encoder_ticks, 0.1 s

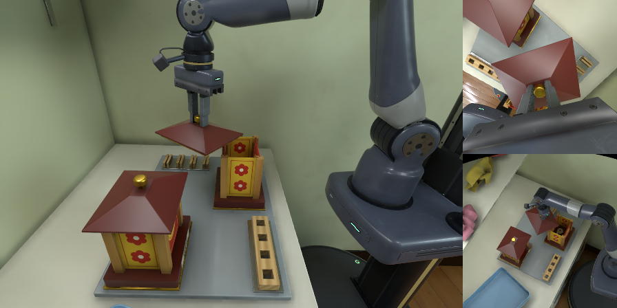R joints 11 32 67 0 80 -55, 552 -94 259, 2 0 -100, 69 -72 1, 23. Torso joints 469. Base. Camera 563 449 477, -15 -85 -50, -99 15 4
2172,2417,2811,2050,2953,1424,23,469,0,0,2048

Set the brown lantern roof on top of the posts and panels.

2176,2359,2888,2051,2936,1624,0,469,0,0,2048
